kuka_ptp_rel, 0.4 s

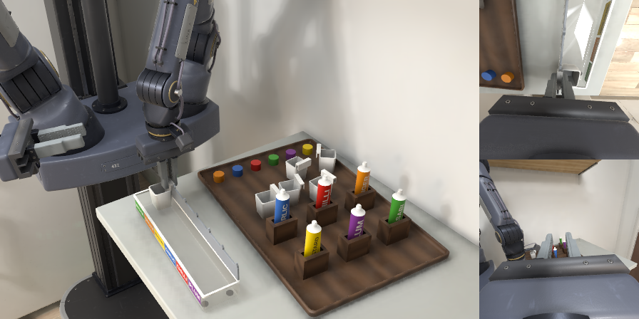R joints 1 28 -44 118 83 107 28, 418 -213 318, 42 90 15, 91 -42 0, 26. L joints -43 43 -4 120 -24 32 -122, 306 -10 79, -1 0 -100, -7 -100 0, 9. Torso joints 580. Base. Camera 1215 -418 782, -70 45 -55, 55 83 -2

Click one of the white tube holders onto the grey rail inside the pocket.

R: PTP_REL {A1 0.09, A2 0.16, A3 0.05, A4 -0.04, A5 0.02, A6 0.05, A7 -0.12}
L: PTP_REL {A1 -0.02, A2 0.60, A3 -0.23, A4 0.14, A5 -0.23, A6 -0.77, A7 0.21}
L: GRIP(0.0)
